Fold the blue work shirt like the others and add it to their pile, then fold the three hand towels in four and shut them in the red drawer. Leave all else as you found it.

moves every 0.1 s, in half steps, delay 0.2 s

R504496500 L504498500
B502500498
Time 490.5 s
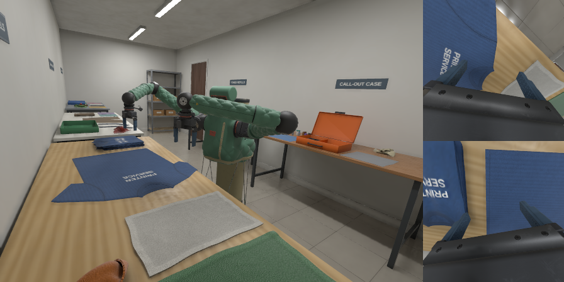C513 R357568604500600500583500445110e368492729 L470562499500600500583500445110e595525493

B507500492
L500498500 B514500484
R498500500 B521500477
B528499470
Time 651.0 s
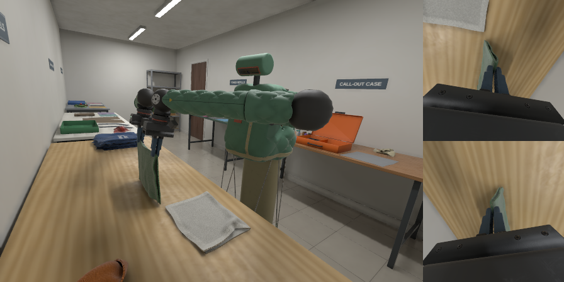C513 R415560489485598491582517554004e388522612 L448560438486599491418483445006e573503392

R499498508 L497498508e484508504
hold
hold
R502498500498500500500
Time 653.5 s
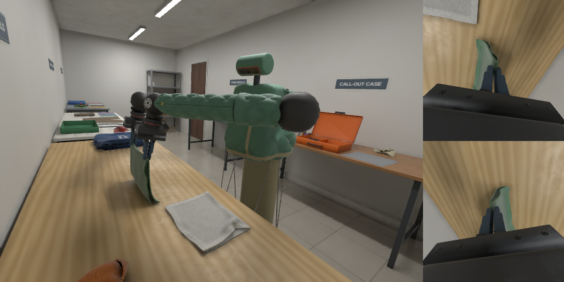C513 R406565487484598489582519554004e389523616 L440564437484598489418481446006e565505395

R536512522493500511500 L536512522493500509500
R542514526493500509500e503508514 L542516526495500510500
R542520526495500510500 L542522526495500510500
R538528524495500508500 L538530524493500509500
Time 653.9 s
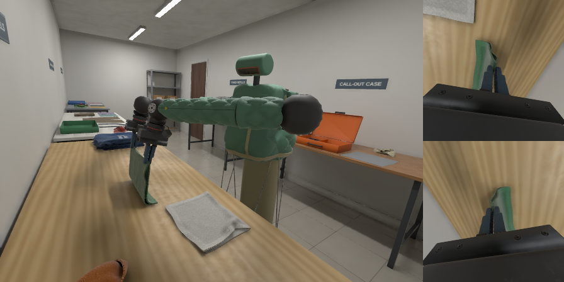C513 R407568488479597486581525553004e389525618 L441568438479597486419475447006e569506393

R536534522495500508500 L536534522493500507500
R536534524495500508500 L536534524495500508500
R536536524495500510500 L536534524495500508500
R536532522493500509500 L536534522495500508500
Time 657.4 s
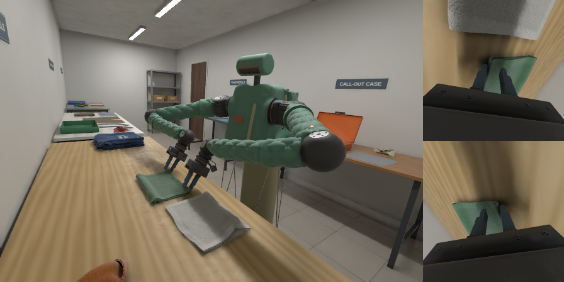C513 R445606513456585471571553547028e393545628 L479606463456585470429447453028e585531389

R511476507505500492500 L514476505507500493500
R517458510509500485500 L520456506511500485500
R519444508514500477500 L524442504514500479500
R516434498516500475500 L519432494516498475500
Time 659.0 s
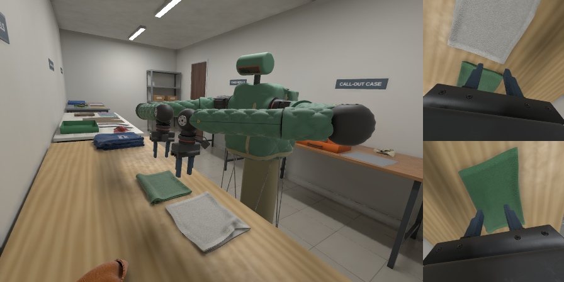C513 R442576482494600497587507549045e389531595 L478576431495600496434493425045e598510386

R478486420502506496500 L478486414502476496500e482500502
R475492421e511498431 L476492413500476498500e478500502
R473496423498504500500e512494435 L474496413500476500500
R471496425498506502500e517500431 L474498415500474500500
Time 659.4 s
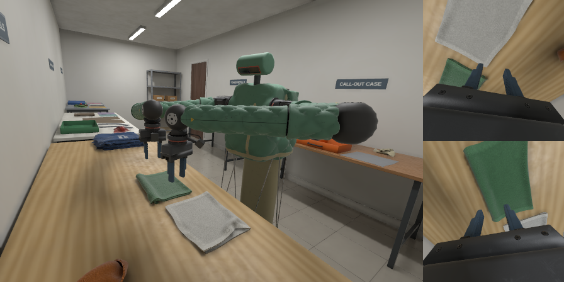C513 R438572464500600500589500546045e391531580 L474572412500600500447500415045e598509386

R471496427500506502500e519504429 L474498415498474500500
R471498425500506500500e521504428 L472498413498474502500
R471500425498506500500 L472498413498476502500
R471498423498504502500 L472498411498474500500
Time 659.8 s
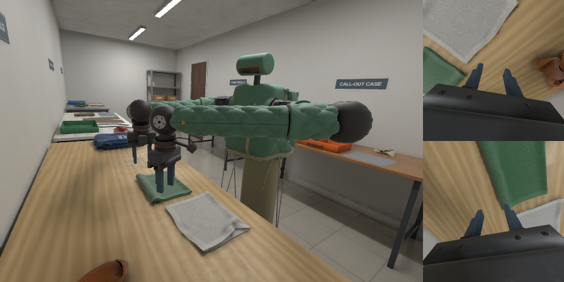C513 R431572447500600501590500543045e393529567 L469572393501600501464501407045e595508387

R473498425498504502500 L472500415498474500500
R471498425498506502500 L472498415500474502500
R471498425 L472498413500476502500e441508512
R471498427500504500500e535494423 L474498413498476500500
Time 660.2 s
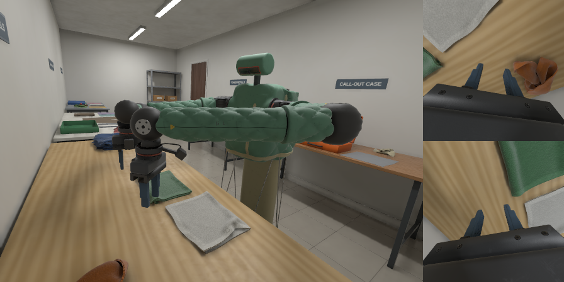C513 R425572431500600500592500540045e398529554 L462572374501600500482500402045e589510388

R471498427500506500500 L472494417498474500500
R469496425498506502500 L472496415498474500500
R471498425498504502500 L472498415498474500500
R471496427498504502500 L472498417498476500500
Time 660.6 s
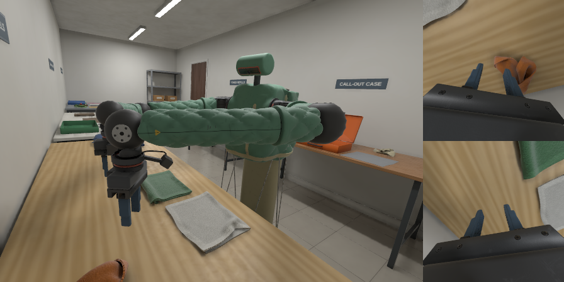C513 R419573416501600501593499537045e404527540 L457573357500600501498501400045e579510390

R474496433498506502500 L473498423498478500500
R481496450 L481496444498482502500
R487496471 L487496467498488502500e427512533
R495494487e528500462 L495494487
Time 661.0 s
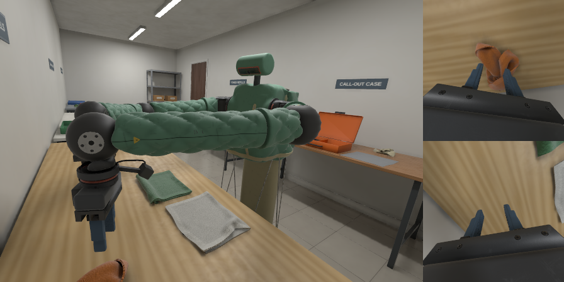C513 R412573398500600500594500533045e412526526 L450573337500600501518501402045e565512394

Re521498474 L498492500e454512524
L500492504498500500500
hold
R500498502
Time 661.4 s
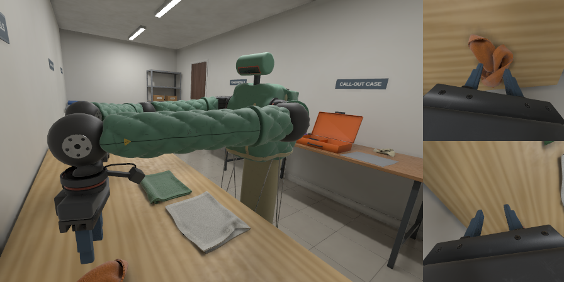C513 R411572394500600500595500532045e415524522 L449572332500600500523501403045e560510396

hold
R500498504
R497498506
hold
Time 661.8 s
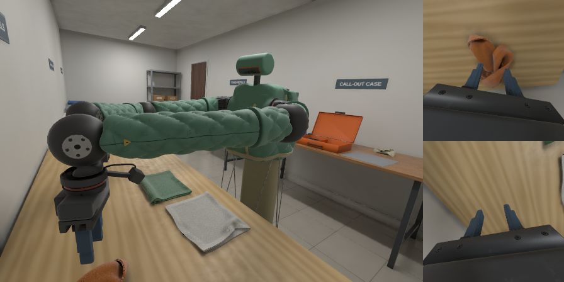C513 R411573394500600500595500532045e415524522 L449573332500600500524500403045e560512396

hold
hold
R501496506500502500500 L502498504500498500500
R501496512 L504498504500494500500
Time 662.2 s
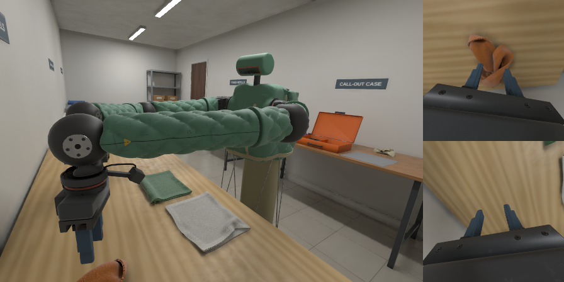C513 R410573394500600500595501532045e415524522 L449573332500600500524500403045e560512396

R500496524 L504500504500488500500
R499496534500502498500 L504500502500482500500
R496494544500504498500 L504504502500476500500
R497494550500504500500 L506506503498472500500
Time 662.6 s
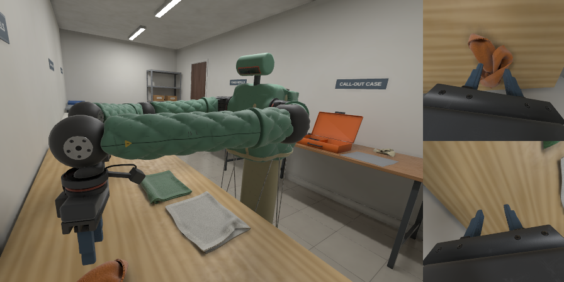C513 R410573397499600500595501531045e413525524 L449574332500600500529500404045e560512396

R499494554500504500500 L508506503498470500500
R501494554500504500500 L508504501500468500503
R499496556500504500500e481506532 L508506501500468500500
R499496554500504498500 L506506501500468500500e464514517
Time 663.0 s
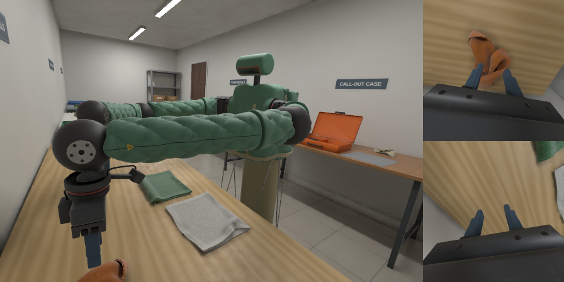C513 R410572407500600500596500528045e408526533 L450575331500600500549500413045e562513396

R497494554500506498500 L506506501500468500500
R499494556 L506504501500468500500
R499496556500504500500 L508508503500468500500
R499496554500504500500 L508506501500468500500
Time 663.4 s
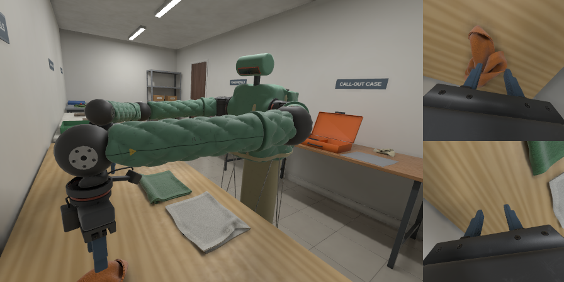C513 R409572418500600500597500525045e402526544 L451577331500600500568500427048e562513395

R499494554500504500500 L508506501500468500500
R499496556502504500500 L508508501500468500503
R499494556502506498500 L508506501500468500500
R499496554 L508506501500468500500
